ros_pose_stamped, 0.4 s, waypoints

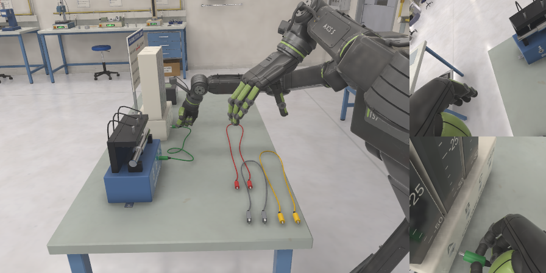R 554 -612 919, 51 23 -83, -18 -92 -36, 2, tips 18 34 106, 18 57 108, 7 45 62, -10 43 56, -22 42 51. L 427 -11 1188, 0 0 -100, -100 0 0, 96, tips 15 12 123, 21 -106 124, 4 -106 125, -13 -107 122, -28 -104 102. Base. Camera 671 631 1446, -17 -89 -41, -98 20 -3
right_pose: {position: {x: 0.5542, y: -0.6119, z: 0.9186}, orientation: {x: -0.947, y: 0.134, z: -0.246, w: 0.156}}
right_gripper: {position: 0.0017}
right_thumb: {thumb_x: 0.0180, thumb_y: 0.0342, thumb_z: 0.1058}
right_index: {index_x: 0.0184, index_y: 0.0570, index_z: 0.1076}
right_middle: {middle_x: 0.0066, middle_y: 0.0448, middle_z: 0.0622}
right_ring: {ring_x: -0.0100, ring_y: 0.0432, ring_z: 0.0559}
right_little: {little_x: -0.0220, little_y: 0.0421, little_z: 0.0506}
left_pose: {position: {x: 0.4271, y: -0.0111, z: 1.1879}, orientation: {x: 0.707, y: -0.707, z: -0.002, w: 0.001}}
left_gripper: {position: 0.0960}
left_thumb: {thumb_x: 0.0150, thumb_y: 0.0120, thumb_z: 0.1231}
left_index: {index_x: 0.0211, index_y: -0.1056, index_z: 0.1242}
left_middle: {middle_x: 0.0040, middle_y: -0.1062, middle_z: 0.1253}
left_ring: {ring_x: -0.0126, ring_y: -0.1069, ring_z: 0.1215}
left_little: {little_x: -0.0282, little_y: -0.1044, little_z: 0.1022}
base: {forward: 0.0000, left: 0.0000, turn_left: 0.000}

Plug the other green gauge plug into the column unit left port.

right_pose: {position: {x: 0.5459, y: -0.6110, z: 0.9180}, orientation: {x: -0.948, y: 0.134, z: -0.245, w: 0.156}}
right_gripper: {position: 0.0000}
right_thumb: {thumb_x: 0.0180, thumb_y: 0.0382, thumb_z: 0.1038}
right_index: {index_x: 0.0194, index_y: 0.0510, index_z: 0.1046}
right_middle: {middle_x: 0.0066, middle_y: 0.0448, middle_z: 0.0626}
right_ring: {ring_x: -0.0102, ring_y: 0.0431, ring_z: 0.0557}
right_little: {little_x: -0.0213, little_y: 0.0412, little_z: 0.0513}
left_pose: {position: {x: 0.4268, y: -0.0112, z: 1.1881}, orientation: {x: 0.707, y: -0.707, z: -0.002, w: 0.000}}
base: {forward: -0.0001, left: 0.0000, turn_left: 0.000}
